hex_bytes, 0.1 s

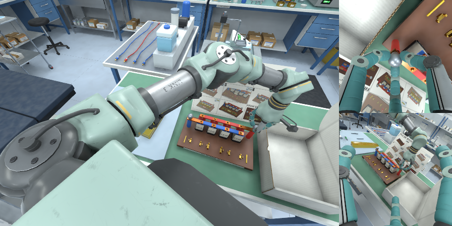R 372 304 -49, -33 12 94, 94 11 32, 142, tips 0 -82 147, 71 41 147, -71 41 147. L 381 528 343, 0 100 0, -58 0 -82, 20, tips 0 17 146, 16 -9 146, -16 -10 147. Base. Head 39 51. Camera 636, 0 78 63, 100 0 0

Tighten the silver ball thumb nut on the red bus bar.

800800800800800800000800800800800800800800800800800800800800800800F5E80080080080980D8028177FB7F6800800800800800
